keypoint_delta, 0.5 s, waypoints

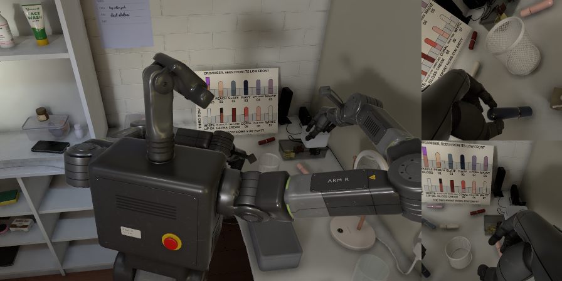R 311 579 858, -48 87 13, 26 0 97, 20, tips 15 22 124, 15 71 125, 6 44 74, -10 40 66, -21 39 60. L 91 793 908, -4 100 2, -52 0 -85, 8, tips 15 -30 124, 15 -63 126, 7 -44 73, -10 -40 64, -22 -39 58. Base. Camera 862, 0 58 82, 100 1 0

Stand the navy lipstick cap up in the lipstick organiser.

R500500500501500504498500496t500500500i500500500m500500500r500500500l500500500 L516496490500500506495500498t500497500i500503499m500500500r500500500l501500501 B500500500
